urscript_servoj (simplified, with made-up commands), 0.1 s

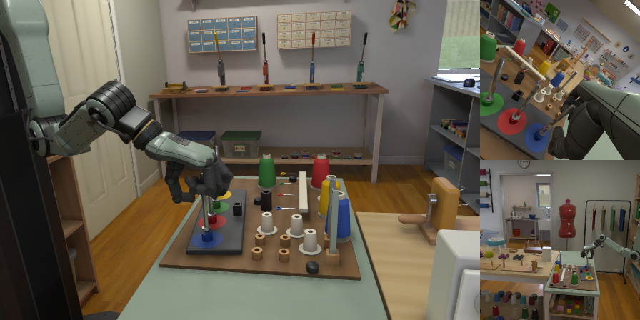R joints 25 2 113 27 -77 -36, 567 -102 979, 14 3 -99, 96 24 14, 18, tips 22 31 129, 23 82 130, 8 53 89, -14 48 80. Torso joints 775. Camera 846 -699 1282, -30 90 -31, 95 30 -4
servoj([0.4318, 0.0282, 1.9638, 0.4709, -1.3490, -0.6307])
rq_move(216)
set_thumb([0.022, 0.031, 0.129])
set_index([0.023, 0.082, 0.130])
set_middle([0.008, 0.053, 0.089])
set_ring([-0.014, 0.048, 0.080])
set_torso([0.775])

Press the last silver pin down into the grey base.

servoj([0.4529, 0.0030, 1.9075, 0.5123, -1.2702, -0.6887])
set_index([0.023, 0.083, 0.131])
set_middle([0.008, 0.053, 0.090])
